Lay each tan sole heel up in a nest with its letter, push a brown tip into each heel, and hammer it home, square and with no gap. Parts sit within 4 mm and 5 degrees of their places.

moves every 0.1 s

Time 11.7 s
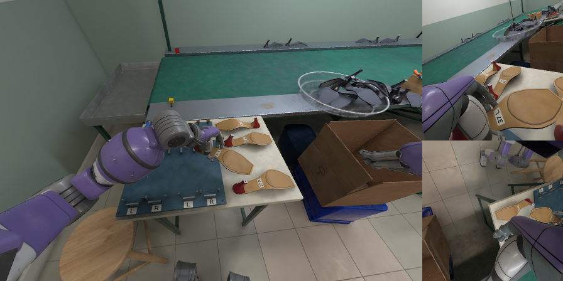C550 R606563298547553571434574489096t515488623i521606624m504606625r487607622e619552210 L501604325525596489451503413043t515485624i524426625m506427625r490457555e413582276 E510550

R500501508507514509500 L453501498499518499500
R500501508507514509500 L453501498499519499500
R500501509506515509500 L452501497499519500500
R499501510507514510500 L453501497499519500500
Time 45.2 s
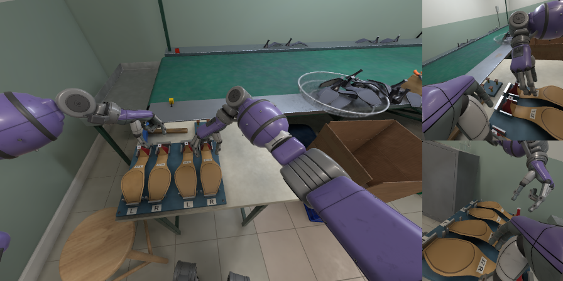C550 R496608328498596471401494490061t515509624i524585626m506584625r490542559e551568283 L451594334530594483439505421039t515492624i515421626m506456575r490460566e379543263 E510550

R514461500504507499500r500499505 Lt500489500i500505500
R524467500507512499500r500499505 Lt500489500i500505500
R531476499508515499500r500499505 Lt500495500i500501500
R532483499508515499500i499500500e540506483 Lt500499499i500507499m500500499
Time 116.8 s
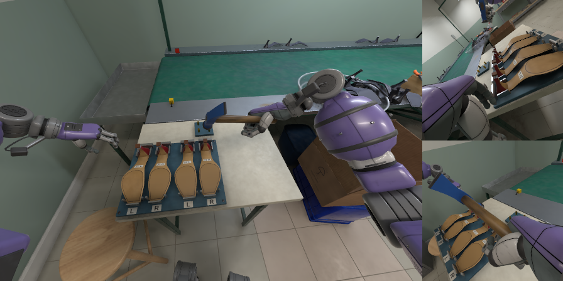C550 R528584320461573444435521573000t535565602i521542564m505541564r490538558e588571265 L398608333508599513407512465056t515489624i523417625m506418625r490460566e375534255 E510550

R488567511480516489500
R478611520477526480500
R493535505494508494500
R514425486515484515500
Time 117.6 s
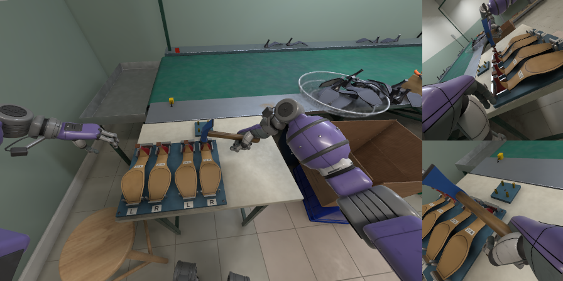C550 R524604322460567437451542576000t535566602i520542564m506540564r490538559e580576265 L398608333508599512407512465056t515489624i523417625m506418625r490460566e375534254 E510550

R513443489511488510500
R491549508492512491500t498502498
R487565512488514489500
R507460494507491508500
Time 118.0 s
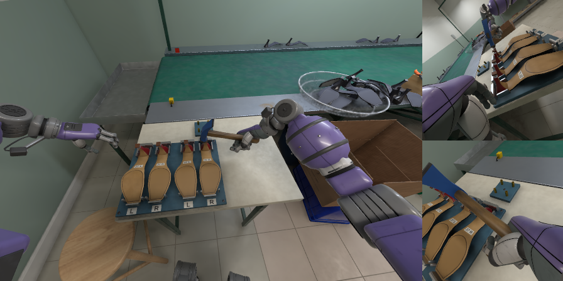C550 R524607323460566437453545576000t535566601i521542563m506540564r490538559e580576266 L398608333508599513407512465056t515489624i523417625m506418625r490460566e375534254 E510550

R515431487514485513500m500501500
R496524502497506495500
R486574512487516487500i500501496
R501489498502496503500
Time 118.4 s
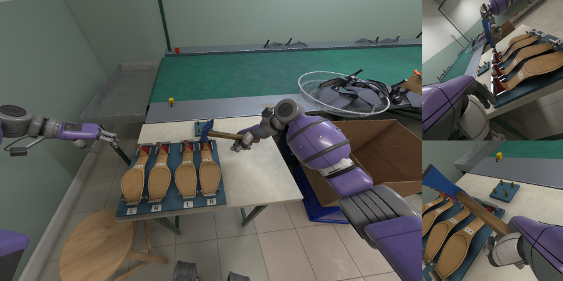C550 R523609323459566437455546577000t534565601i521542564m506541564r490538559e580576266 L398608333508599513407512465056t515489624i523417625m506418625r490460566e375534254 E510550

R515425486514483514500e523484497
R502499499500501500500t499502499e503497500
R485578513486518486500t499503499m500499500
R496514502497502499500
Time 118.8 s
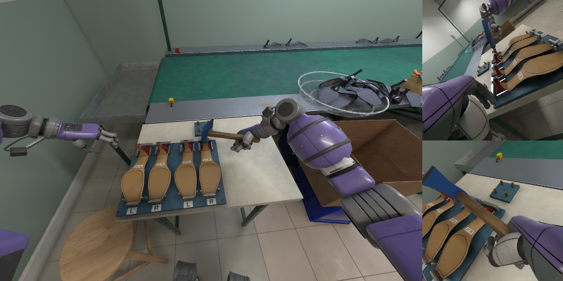C550 R523610323459566437456547577000t534565602i521542564m506540565r490538559e581576266 L398608333508599513407512465056t515489624i523417625m506418625r490460566e375534254 E510550

R514423487514483515500i500502496
R506478495505496503500
R486575512487517486500
R492536506493507495500
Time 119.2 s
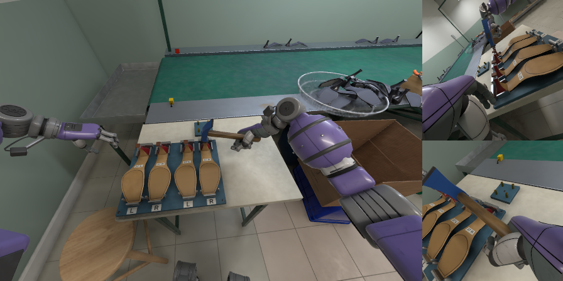C550 R523611324459566436457547577000t534566602i520542564m506540564r490538560e581576266 L398608333508599513407512465056t515489624i523417625m506418625r490460566e375534255 E510550

R513428488513483514500m500501499e522484497
R510461492508492507500
R487569511489516487500
R488554509490511491500
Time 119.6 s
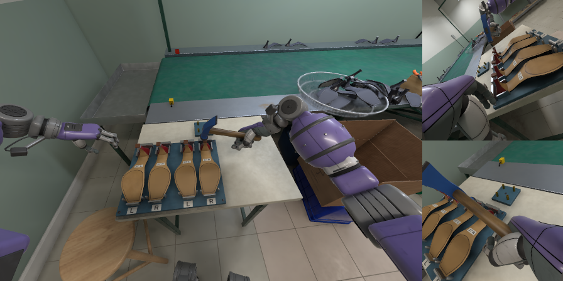C550 R523611324460566437457547577000t534566602i521542563m506541564r490538560e581575267 L398608333508599513407512465056t515489624i523417625m506418625r490460566e375534255 E510550

R510442490510487512500
R513444489511488511500
R492548507493511491500t499503498i500501495
R486567511488514488500m500499500
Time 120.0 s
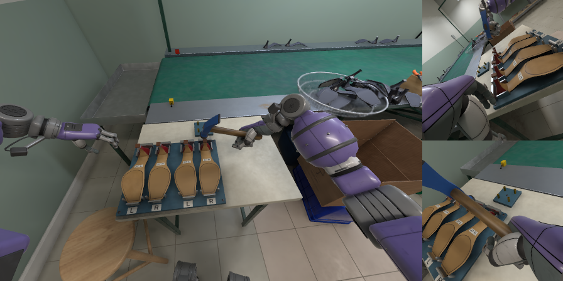C550 R523609324460566437455546577000t535566602i521542564m506541564r490538559e582575267 L398608333508599513407512465056t515489624i523417625m506418625r490460566e375534255 E510550

R506461494506491508500
R514433487512485513500e522485497
R496523503497506496500
R486575512487516487500
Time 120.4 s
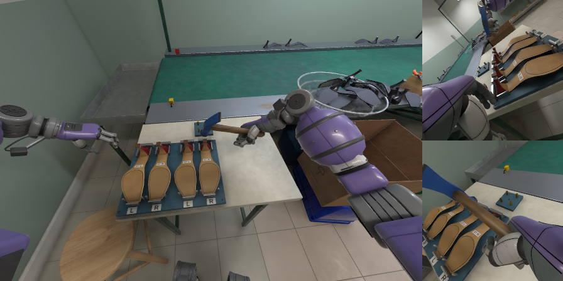C550 R524607324460567438453543577000t535566602i521542564m506540564r490538559e583574267 L398608333508599513407512465056t515489624i523417625m506418625r490460566e375534255 E510550

R500491498501497503500
R514425486514484514500m500501500
R501502499500501499500
R485579513486517486500
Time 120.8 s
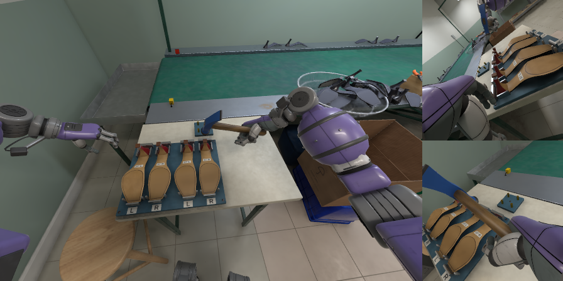C550 R524604323460567438451542577000t535566602i520542564m506540564r490538559e584574267 L398607333508599513407512465056t515489624i523417625m506418625r490460566e375534256 E510550

R496513502498502499500
R514425487514483515500e524484496
R506481495504496503500i500501495
R486575512487517486500
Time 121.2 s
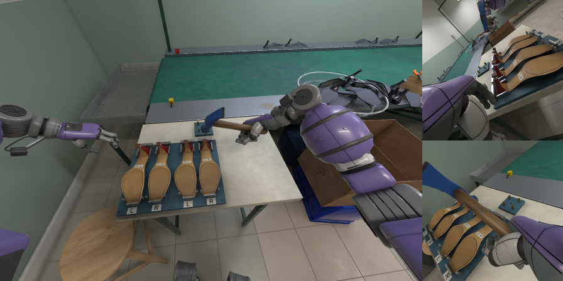C550 R525601323460568439449539577000t535566602i520542563m506541564r490538559e585573267 L398607333508599513407512465056t515489624i523417625m506418625r490460566e375534256 E510550

R492534505494506495500
R513429488513484514500
R510459492508492507500m500499499
R487570511488516487500
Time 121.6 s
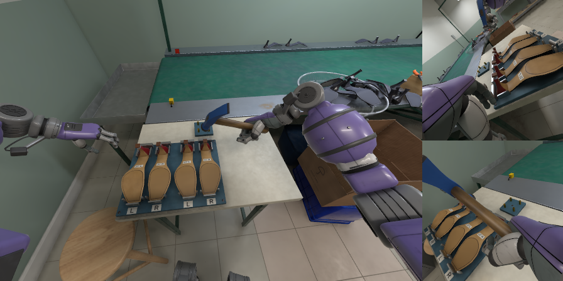C550 R526599323460569439447537577000t535565602i520541563m506540564r490538560e585573267 L398607333508599513407512465056t515489624i523417625m506418625r490460566e375534256 E510550

R488553509490511492500
R510441490510486512500e519487497
R513444489511488510500i501502496m500501500
R491549508492512491500
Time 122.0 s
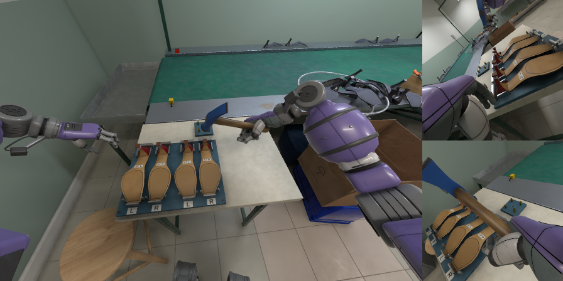C550 R526596322460569440446535576000t535565602i521542563m506540564r490538560e585572267 L398607333508599513407512465056t515489624i523417625m506418625r490460566e375534256 E510550

R486567511488514489500t499502498
R506464494506491507500
R520401481518479518500
R514431485514485514500
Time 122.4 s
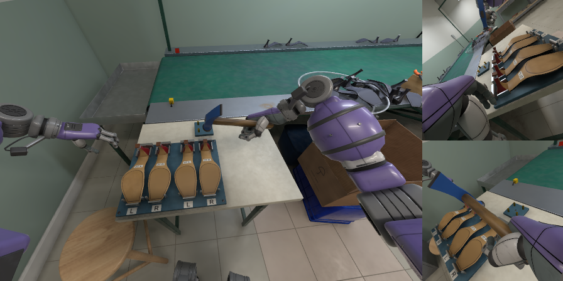C550 R528585320460570441437526573000t535565601i521542564m506541564r490538558e586572266 L398607333508599513407512465056t515489624i523417625m506418625r490460566e375534255 E510550

R504481495
Ri500502495
hold
hold
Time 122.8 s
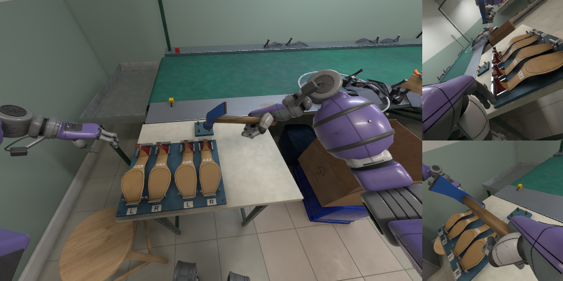C550 R529584319460570441435524572000t535565601i521542564m506541564r490538558e587571266 L398608333508599513407512465056t515489624i523417625m506418625r490460566e375534255 E510550

Rt500503499
Ri500501495
hold
Ri499501495
hold
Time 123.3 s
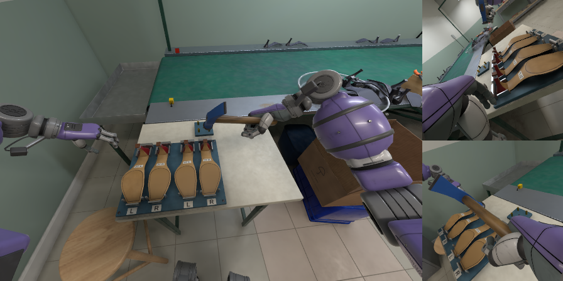C550 R528584319460570441435524572000t535565602i521542564m506541564r490538558e587571266 L398608333508599513407512465056t515489624i523417625m506418625r490460566e375534255 E510550

R492498498499499501500t499503498
R481497496498499501500
R470496495498499501500i500501495
R464495494497499501500
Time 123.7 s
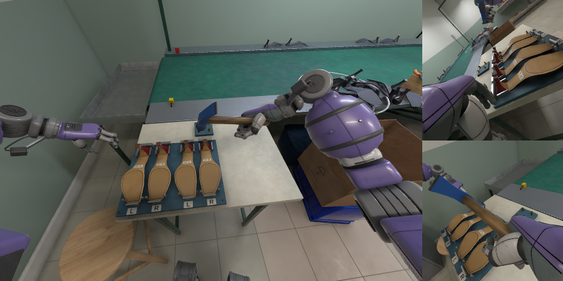C550 R521583318461569438434526570000t535565602i520542564m506541564r490538558e584572268 L398608333508599513407512465056t515489624i523417625m506418625r490460566e375534255 E510550

R468496494497498501500
R475501497497500500500
R474551508491512490500
R471610521483526478500
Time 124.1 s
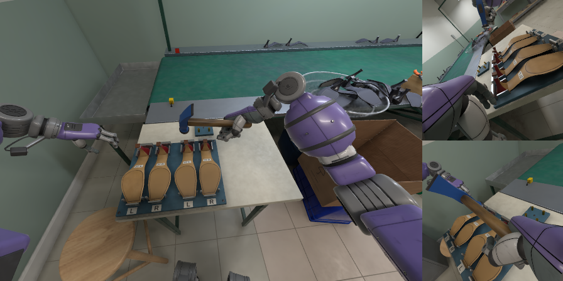C550 R508590318462566435440537571000t535565602i520542564m506541564r490538559e576574271 L398608333508599513407512465056t515489624i523417625m506418625r490460566e375534255 E510550

R488557510492513489500t499503498e488510498
R513437488511486514500i501501495m500499500
R515443489510488512500
R491551509493513490500
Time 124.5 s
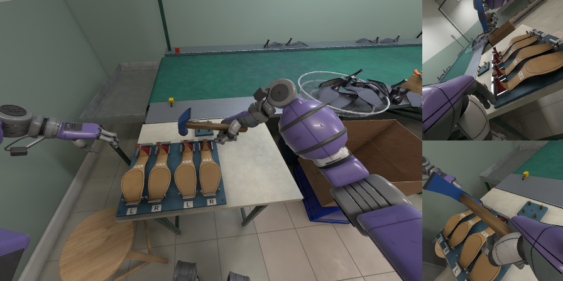C550 R508591318462566435441537572000t535566601i521542563m506540564r490538560e577574271 L398607333508599513407512465056t515489624i523417625m506418625r490460566e375534255 E510550

R487565511490514488500
R507464493506491508500t499502499
R516431488512485514500m500501499
R497521503497506495500
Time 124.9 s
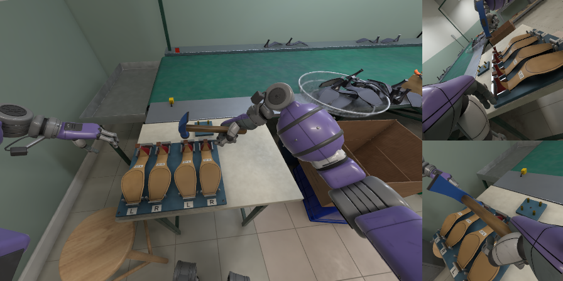C550 R508591318462566435441536572000t535566601i521542563m506540564r490538559e577574271 L398608333508599513407512465056t515489624i523417625m506418625r490460566e375534255 E510550

R486573512488516486500
R502487498502496504500i500502496e507497499
R516426486512483516500t499502499
R501502499501501499500
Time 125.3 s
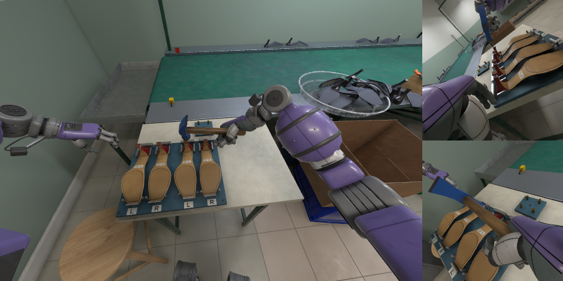C550 R508591318462565435441537572000t535565602i521542564m505541564r490538559e577574270 L398608333508599513407512465056t515489624i523417625m506418625r490460566e375534255 E510550

R485578513488518484500
R496511502498502499500i500502496m500499500
R515423486512483517500
R507479495504496504500
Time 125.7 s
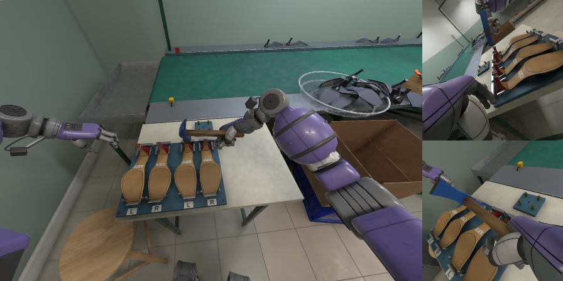C550 R508592318461565435442538572000t535565602i521542564m506540564r490538558e577575270 L398608333508599513407512465056t515489624i523417625m506418625r490460566e375534254 E510550

R486574513489517484500
R492532505494506494500e493505500
R514427487512483516500m500501500e523485500
R511459492508492508500t499501499
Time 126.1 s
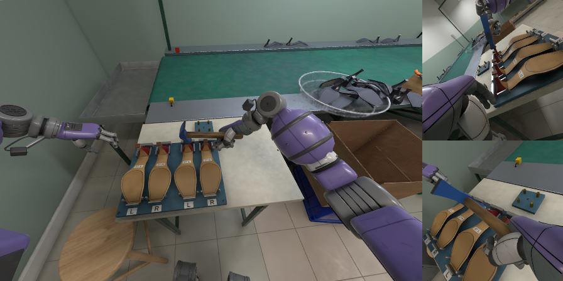C550 R508594318462565434443540572000t535565602i521542564m505540564r490538559e577574270 L398608333509599513407512465056t515489624i523417625m506418625r490460566e375534254 E510550

R488565511491515487500
R489551508491510491500
R511439489509486513500
R513445490509488511500
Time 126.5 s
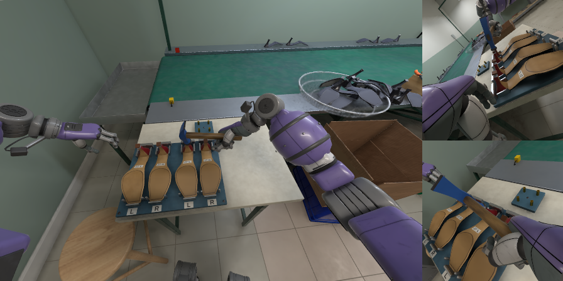C550 R508595318462564434444541572000t535564602i521542564m505541564r490538559e576575270 L398608333509599512407512465056t515489624i523417625m506418625r490460566e375534254 E510550

R490551508493512490500
R486566511490514488500
R506465494506492508500e513493499
R515432488511485514500e523485500
